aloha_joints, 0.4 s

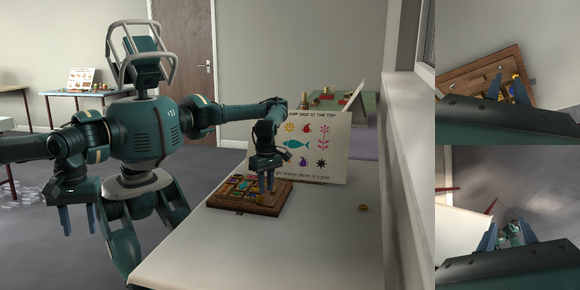R joints 111 69 -99 101 -81 99 -118, 430 -371 168, -1 0 -100, -50 -87 1, 46. L joints 94 59 -94 116 -88 89 -127, 408 247 81, 0 0 -100, -6 -100 0, 26. Torso joints 258. Base. Camera 1231 -543 580, -78 56 -29, 60 80 -4
[1.644, 1.037, -1.639, 2.020, -1.538, 1.547, -2.223, 0.24, 1.932, 1.209, -1.724, 1.771, -1.409, 1.735, -2.059, 0.42, 0.258, 0.000, 0.000, 0.000]

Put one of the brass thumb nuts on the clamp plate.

[1.665, 1.001, -1.666, 2.034, -1.529, 1.527, -1.546, 0.24, 1.932, 1.209, -1.724, 1.771, -1.409, 1.735, -2.059, 0.42, 0.258, 0.000, 0.000, 0.000]
